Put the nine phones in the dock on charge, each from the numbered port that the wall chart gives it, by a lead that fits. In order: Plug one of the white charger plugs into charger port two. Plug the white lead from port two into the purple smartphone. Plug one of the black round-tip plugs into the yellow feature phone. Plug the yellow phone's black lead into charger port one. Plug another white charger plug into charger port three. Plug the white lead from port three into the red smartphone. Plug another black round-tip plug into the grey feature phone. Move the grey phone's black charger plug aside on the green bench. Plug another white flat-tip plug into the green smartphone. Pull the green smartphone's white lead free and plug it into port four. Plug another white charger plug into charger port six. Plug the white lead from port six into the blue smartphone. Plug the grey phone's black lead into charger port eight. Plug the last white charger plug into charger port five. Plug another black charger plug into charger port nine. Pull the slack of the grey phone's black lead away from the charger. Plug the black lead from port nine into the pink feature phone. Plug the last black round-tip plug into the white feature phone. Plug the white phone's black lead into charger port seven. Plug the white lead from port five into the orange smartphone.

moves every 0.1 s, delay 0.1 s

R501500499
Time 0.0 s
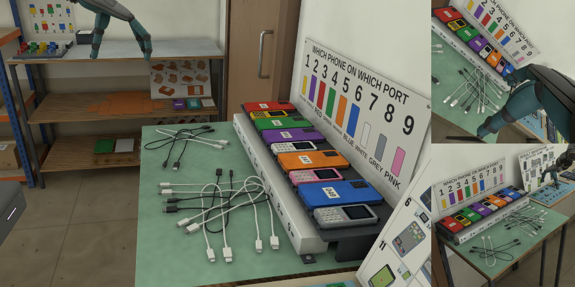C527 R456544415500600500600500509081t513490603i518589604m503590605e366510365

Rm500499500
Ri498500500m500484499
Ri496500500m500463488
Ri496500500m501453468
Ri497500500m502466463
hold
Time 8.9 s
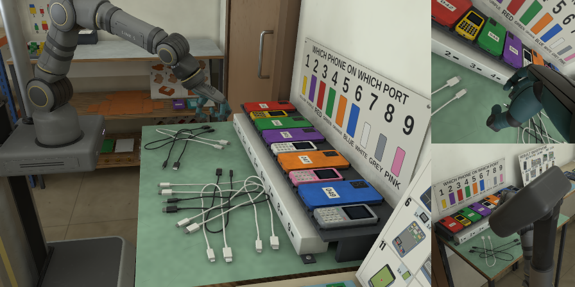C527 R498601469495599510597507477018t514517591i514560592m505536563e403536495

R499507512500520501500t500502500
R499506510498516497500t500501499i500497499
R499504509497514494500t501507498i502492497m500500498
R498504508496513493500t501500500i500499500m500500499
R498504508496513493500t500500501i499503501
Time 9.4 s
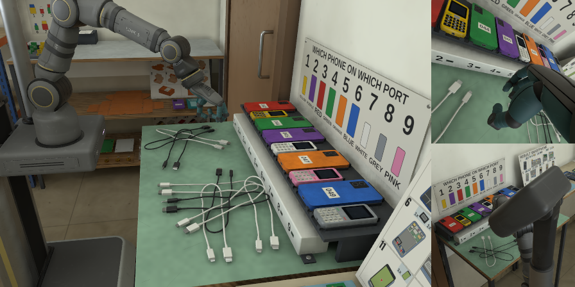C527 R497604473500599510588505453012t514521590i515555590m505536562e400534500

R499504507495512493500t500498501m500500501
R499505507495512493500
R499505507495512493500
R499505508495513493500
R499504508494513494500
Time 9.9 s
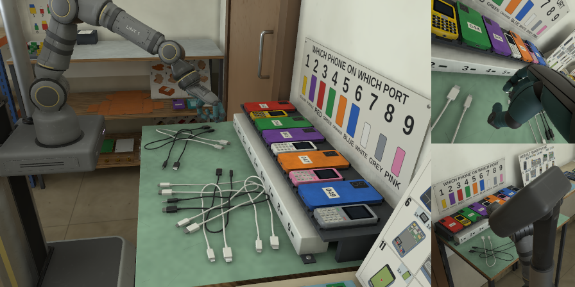C527 R497606476511599503579493439015t514520591i514559592m505536562e398534506

R500504508494513494500e501504525
R499504507494512494500e502505527
R499504508494512493500e503507529
R499504508493512494500
R499504508493513494500
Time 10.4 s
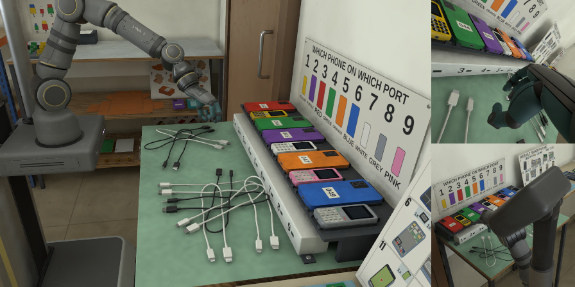C527 R497608479519598492566481427016t514520591i514559592m505536562e399536517

R500504507493513494500
R499504507492512494500
R500503507492511494500
R499503507492511495500
R500503506493510496500
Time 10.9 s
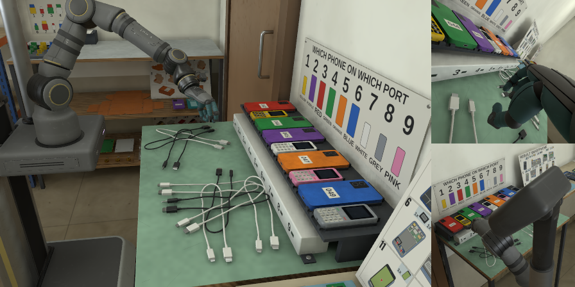C527 R497609482525594478550468420016t514520591i514559592m505536562e400541529

R500502504495507497500
R500501502497504498500
hold
hold
hold
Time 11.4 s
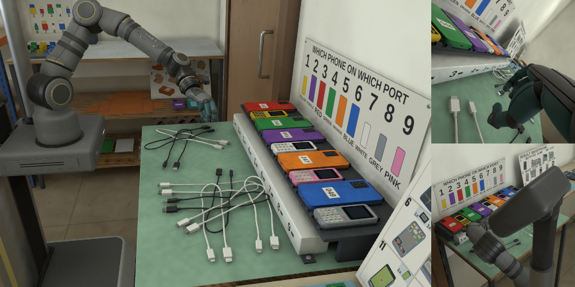C527 R496610483526592471543462418016t514520591i514559592m505536562e401544533

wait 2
R501502500503505500500
R502505502507511499500
R503507504510516498500
R503508505511518497500
R502508506512519496500
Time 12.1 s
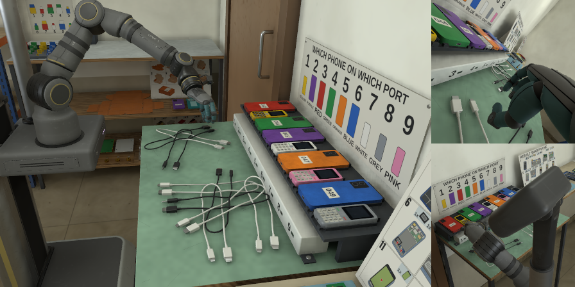C527 R497611484524594475532468411016t514520591i514559592m505536562e405545532

R502508506512520495500
R502508506512520494500
R503508505511521494500
R503508505511520493500
R503508505510520493500
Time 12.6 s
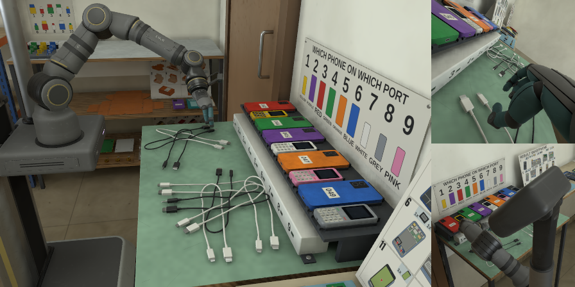C527 R498615487525595483503482402016t514520591i514559592m505536562e410549532

R503508505510520492500
R502508505509520491500
R502507505508519491500
R502506504506517492500
R502504503504511494500
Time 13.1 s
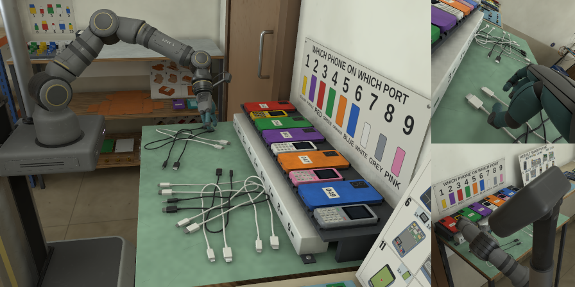C527 R499618489533594487474496404016t514520591i514559592m505536562e414553532

hold
R500501500501502499500
hold
hold
hold
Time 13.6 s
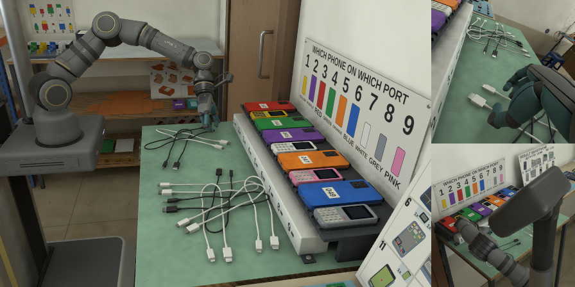C527 R499619490535593487467500406016t514520591i514559592m505536562e415554532

R507507498500501500500
R514515496
R518521495500502500500
R517522496
R512519497
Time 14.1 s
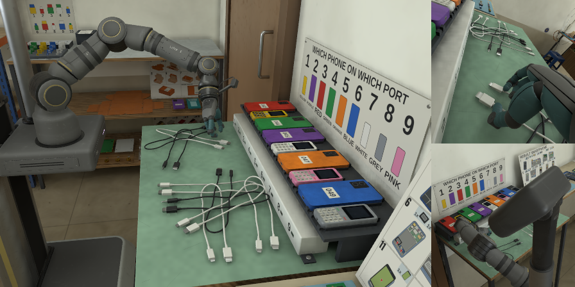C527 R504624489535593486465499406016t514520591i514559592m505536562e420559531

R507516500
R504512503501499500500
R503509504501498500500
R502506503
R501504502
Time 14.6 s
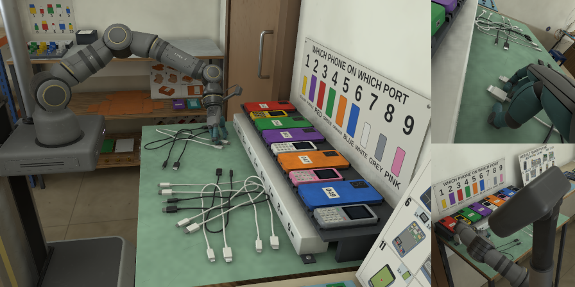C527 R506629490535593487466500406016t514520591i514559591m505536562e423562531

hold
Rt500503500i500497500
Rt501505500i501496501
Ri501496501
Rt500503500i500496501
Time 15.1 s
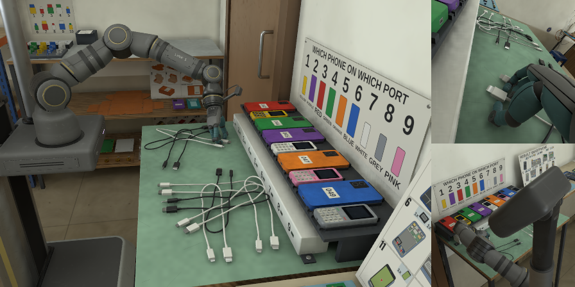C527 R506630490535593487466500406010t515523591i515555592m505536562e423563531

Ri500495500
R500501499500500500500i500495500
Rt500502500i501495500
Rt499499500i500499500
Rt500502499i500498499m500500499
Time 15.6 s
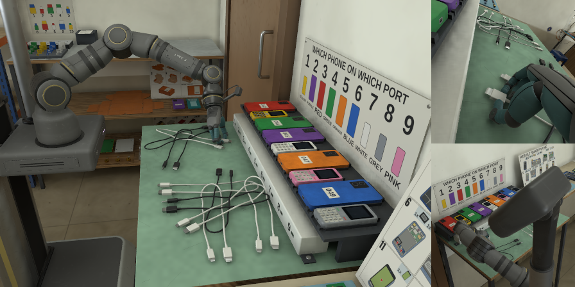C527 R506630490535593487466500406006t515525591i515551592m505536562e423563531

Rt500503498i500497498m500500497
Rt500504498i500496498
Rt500504499i501496498m500500497
Rt500503500m500500497
Rt500503499
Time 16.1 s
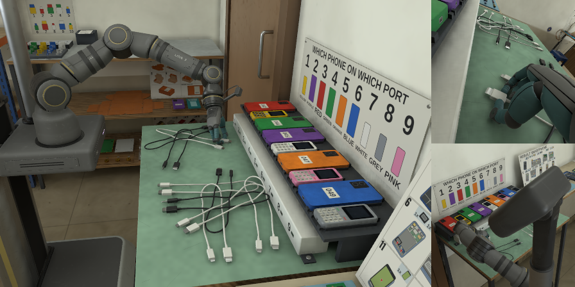C527 R506630490535593487466500406005t515525590i515550591m505536558e423563531

Rm500500497
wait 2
Rm500501499
R500494500t501505498i501494497m500501499
R500484500500499500500t500507498i501492497m500501498
R500477500500495500500t500506498i501493497
R499478501500489500500t500504499i501496498
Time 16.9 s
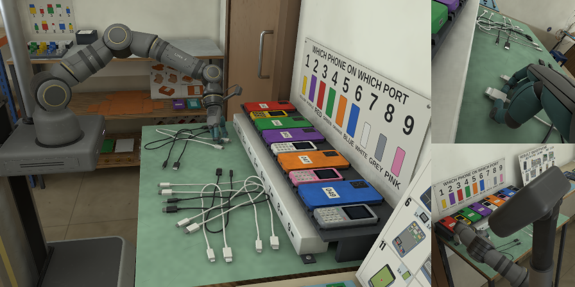C527 R506627490535593488467500406006t515526590i515550592m505538554e421561531

R499485502499484500500t500503499
R499492503499480500500m500500501
R499497503499478500500i500496498
R499499504499477500500
R502502504499480500500
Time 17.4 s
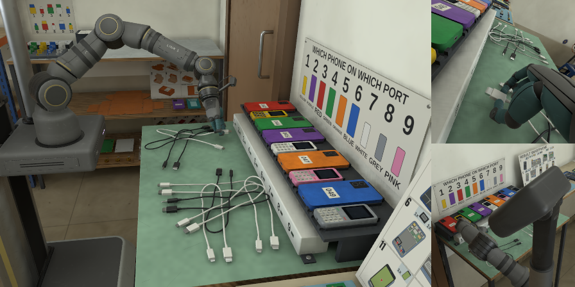C527 R506622491537593495491499400006t515525590i515550592m505538554e415553531

R506507504499484500500
R508510503500490500500
hold
R503504500500498500500
hold
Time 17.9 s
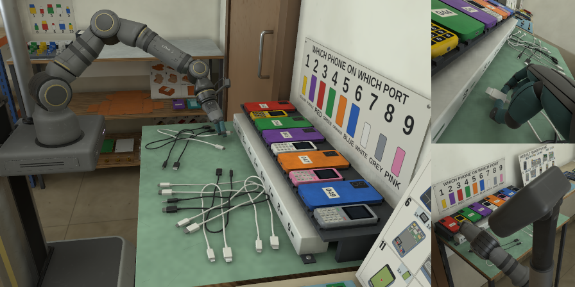C527 R508625493537593501509498400006t515525590i515550592m505538554e415552530

hold
hold
hold
hold
R507499500500499502500
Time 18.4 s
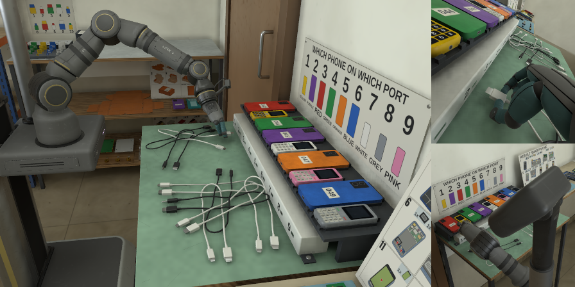C527 R508625493537593501509498400006t515525590i515550592m505538554e415552530

R513499501500498503500
R516499502500497503500
R514500501500498502500
R511500501
R508499501t501503499
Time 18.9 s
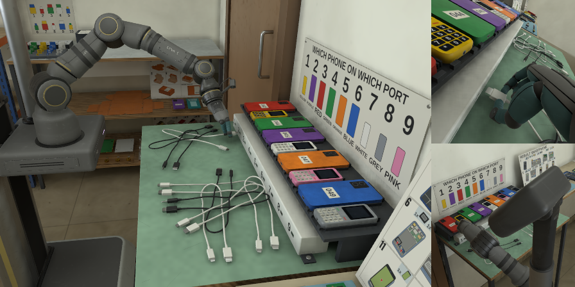C527 R513625494534594502512498401006t515525590i515550592m505538554e418555529

hold
Rt501504499
R503500500i501495498
R502500500t501505498m500500499
Rt501506498i501494497
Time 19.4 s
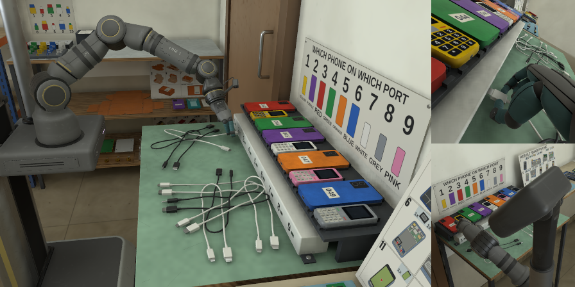C527 R514625494534594502512498401006t514525590i515550592m505538554e419556528

Rt501507497i501493496
Rt502508497i502492496
R502500501t503514494i503487492
Rt503521488i504481486m500500501
R504500502t504523486i505479484m501500500
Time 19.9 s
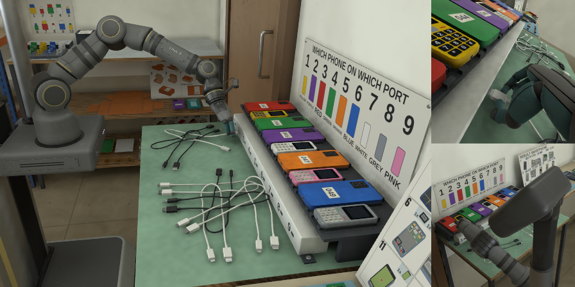C527 R514625494534594502512498401006t514526590i515550592m505538553e419556528

R505500502t504524486i505478484
R507500503m500500499
R507500504
R508500504t504523485i505478483
R509500503
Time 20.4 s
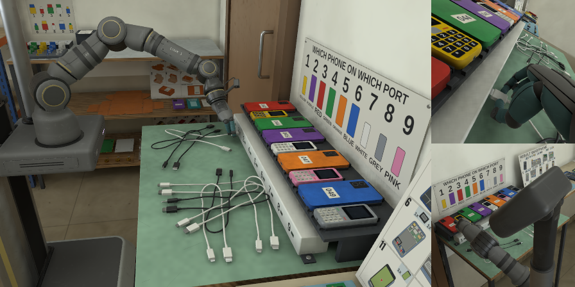C527 R515625494534594502511498401005t513527591i515551592m505538553e420557528

R509500503
R509500503
R508501502
R506500502
hold
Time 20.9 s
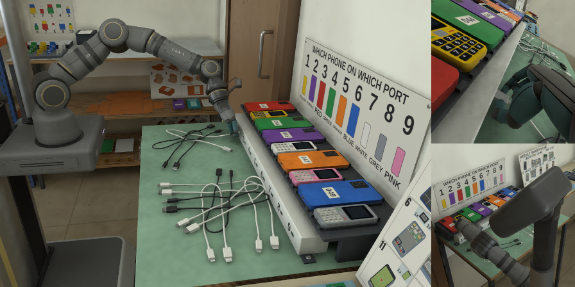C527 R516625495534594502511498401005t512527590i515551593m505538553e421558528

hold
Rt507521487i505478484
R506499503t506518490i504481487
Rt506516491i504483488
Rt506514492i503484489
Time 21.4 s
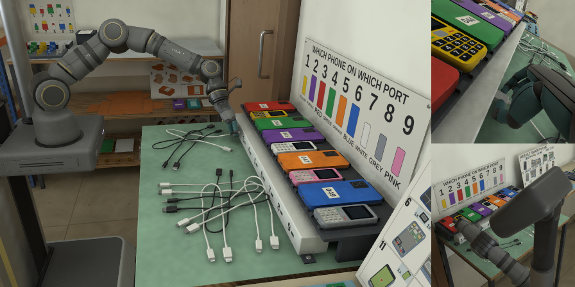C527 R516625495534594502511498401005t512527591i515551593m505538553e421558528

R502500501t506513493i503485490
R499500500t506512494i503486491
R498499499t505512495
R497499499t504511495i502487492
R497499499
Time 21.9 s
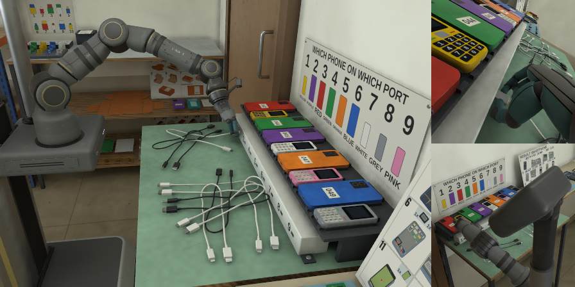C527 R516625495534594502512498401005t515526591i515550592m505538553e421557528

hold
hold
hold
Rt501509496i501491495
Rt500503499i500497499
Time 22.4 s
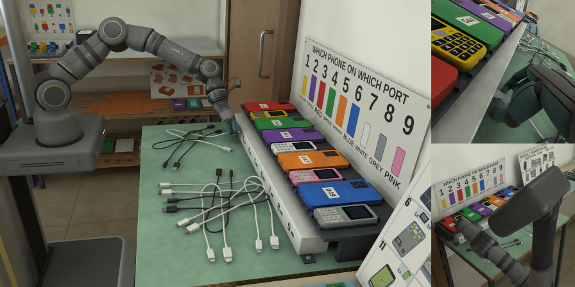C527 R516625495534594502512498401005t516526591i515550592m505538553e420557528

Rt500499500i500501500
hold
Rt500498500i500502500
Rt500497500i500503500
R500500499t499494500i499507499m500500501
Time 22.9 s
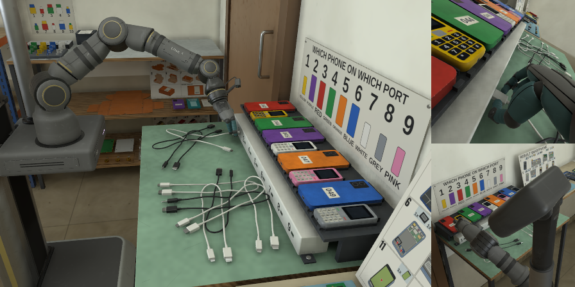C527 R516625495534594502512498401009t516523591i515552592m505538553e420557528

Rt498495500i499507499m500499505
Rt498498499m500500505
Ri500502500m500500505
Rm500500505
Rt500501500
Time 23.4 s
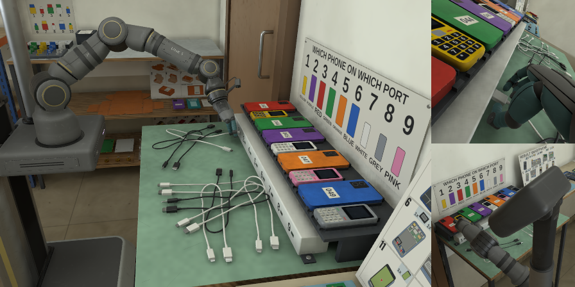C527 R516625495534594502512498401016t514519590i514559592m505537560e420557528

R498498499
R492490499m500500501
R485481498
R477478497
R473482495
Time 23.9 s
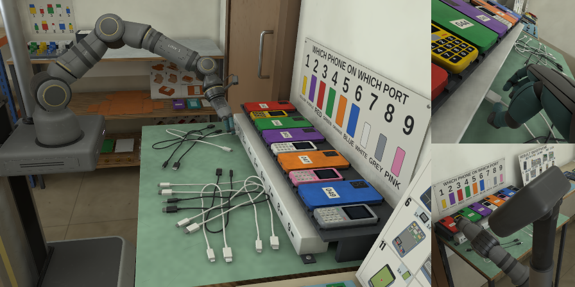C527 R512620494534594502512498401016t514520590i514559592m505537562e416552528

R479489496500500501500
R488495497
hold
hold
hold
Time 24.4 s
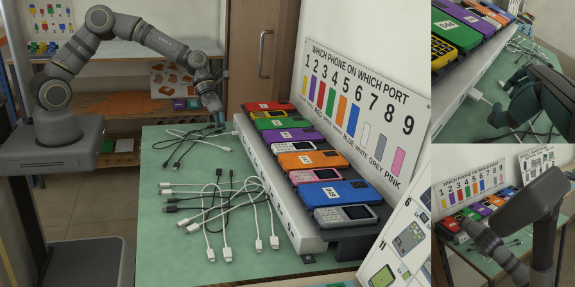C527 R506618493534594502512498401016t514520590i514559592m505537562e412548528

B500499500
B504491500
B511478500
B516467500
B517465500
B513473500
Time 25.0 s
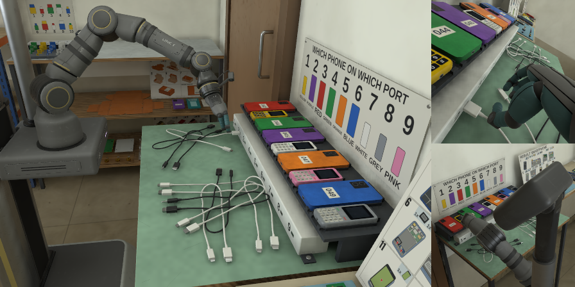C527 R513618484534594502512498401016t514520590i514559592m505537562e419548517

B506487500
hold
hold
hold
hold
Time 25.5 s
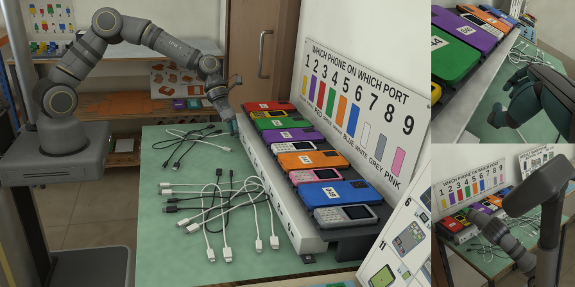C527 R516618480534594502512498401016t514520590i514559592m505537562e421548514

hold
hold
R497500500500506500500t500501500i500499500
R493500501500511499500t500504499i500495498m500500499
R489501502500517499500t500501500i500499500m500500501
R487501502501520499500t500505499i501496499m500500499
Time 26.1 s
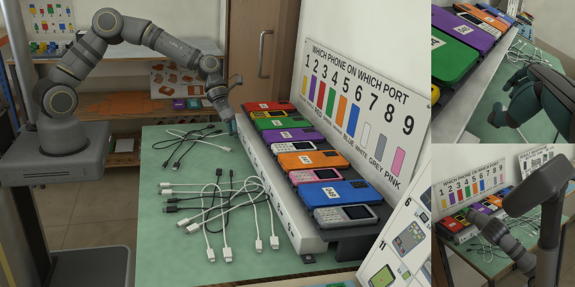C527 R515618480534594500505498400012t514522590i514557591m505537562e421549516

R486501503501522499500t500500501i500500501m500500501
R486501503501523499500t500502500i500497500m500499500
R486501503500524499500t500498501i500501501m500500501
R486501503500524499500
R486501503500523499500i500502500
